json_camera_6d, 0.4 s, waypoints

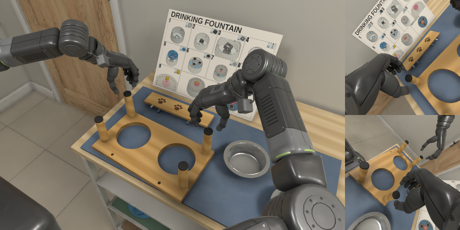R 98 25 708, 3 71 71, -93 -23 27, 46, tips 15 16 124, 21 77 126, 4 77 125, -13 78 122, -27 80 109. L -152 -92 824, 2 72 69, -77 46 -45, 46, tips 14 -16 125, 21 -77 125, 4 -78 125, -13 -78 121, -28 -80 109. Base. Camera 681, -2 -70 -71
{"right": {"position": [0.098, 0.025, 0.708], "rotation": [-0.356, 0.669, -0.653, -0.934, -0.235, 0.268], "gripper": 0.046, "thumb": [0.015, 0.016, 0.124], "index": [0.021, 0.077, 0.126], "middle": [0.004, 0.077, 0.125], "ring": [-0.013, 0.078, 0.122], "little": [-0.027, 0.080, 0.109]}, "left": {"position": [-0.152, -0.092, 0.824], "rotation": [0.642, 0.522, -0.563, -0.767, 0.460, -0.448], "gripper": 0.046, "thumb": [0.014, -0.016, 0.125], "index": [0.021, -0.077, 0.125], "middle": [0.004, -0.078, 0.125], "ring": [-0.013, -0.078, 0.121], "little": [-0.028, -0.080, 0.109]}, "base": [0.000, 0.000, 0.000]}

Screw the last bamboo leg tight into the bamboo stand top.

{"right": {"position": [0.098, 0.025, 0.708], "rotation": [-0.358, 0.669, -0.651, -0.933, -0.237, 0.270], "gripper": 0.046, "thumb": [0.015, 0.016, 0.124], "index": [0.021, 0.078, 0.126], "middle": [0.004, 0.077, 0.125], "ring": [-0.013, 0.078, 0.122], "little": [-0.027, 0.080, 0.109]}, "left": {"position": [-0.149, -0.092, 0.829], "rotation": [0.667, 0.521, -0.533, -0.745, 0.483, -0.460], "gripper": 0.046, "thumb": [0.015, -0.016, 0.125], "index": [0.021, -0.077, 0.126], "middle": [0.004, -0.078, 0.125], "ring": [-0.013, -0.078, 0.121], "little": [-0.028, -0.080, 0.109]}, "base": [0.000, 0.000, 0.000]}
